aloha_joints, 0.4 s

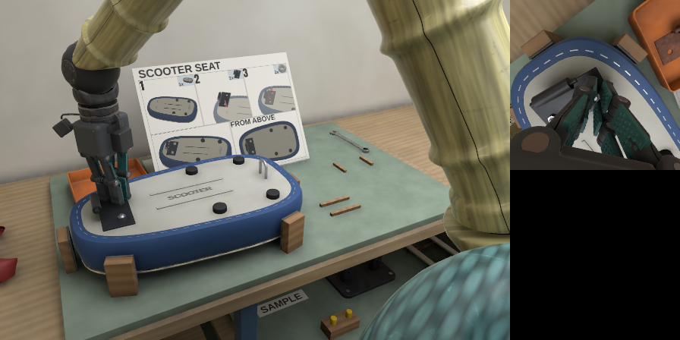R joints 154 -7 6 101 5 -53 167, 729 -106 131, 0 1 -100, 32 -95 -1, 8. Torso joints 430. Camera 113 211 521, 57 -67 -47, -76 -65 0
[2.688, -0.123, 0.109, 1.762, 0.091, -0.917, 2.909, 0.07, 0.430]

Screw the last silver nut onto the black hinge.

[2.689, -0.120, 0.111, 1.759, 0.084, -0.922, 2.860, 0.16, 0.429]
